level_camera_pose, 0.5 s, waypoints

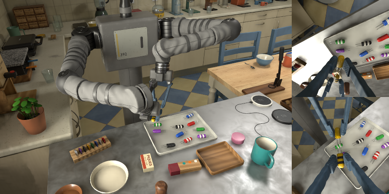R 10 577 718, 20 78 59, 96 -3 -28, 17. L 39 578 810, -10 94 -33, 96 0 -29, 17. Camera 710, -2 55 83, 100 4 0
R502644430520578559596497472017 L510645452490594467596500471017

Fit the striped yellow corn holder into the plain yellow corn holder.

R504644436520578559596497472000 L510645452490594467596500471000
